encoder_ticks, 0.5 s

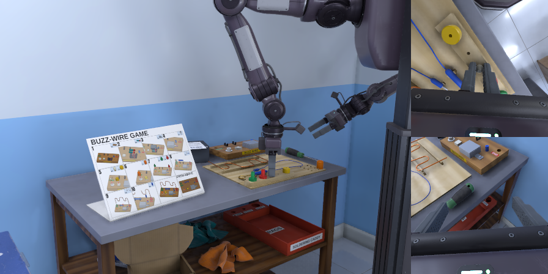R joints 64 11 -113 71 -6 14 60, 447 186 88, 1 84 -54, 100 -1 0, 110. L joints 42 100 -126 125 -7 -27 -4, 80 382 33, 0 0 -100, -100 3 0, 12. Torso joints 739. Base. Camera -1231 496 459, 97 8 -23, 8 -100 0
2771,2170,762,2854,1979,2206,2734,110,2522,3187,617,3467,1968,1742,1997,12,739,0,0,2048

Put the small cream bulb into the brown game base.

2771,2169,762,2853,1978,2207,2735,110,2570,3250,705,3486,1814,1778,2189,9,739,0,0,2048
